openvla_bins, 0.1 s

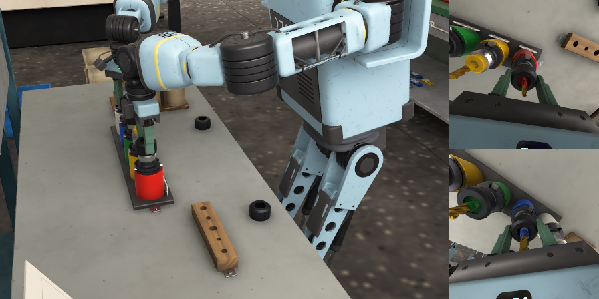R -267 -133 1462, -1 88 48, -89 -23 40, 50. L -185 -15 1233, 1 88 48, 41 43 -80, 49. Base. Camera 727, 0 -88 -48

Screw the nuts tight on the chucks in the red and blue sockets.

128 128 128 128 146 138 94 128 128 128 128 146 138 93 128 128 128
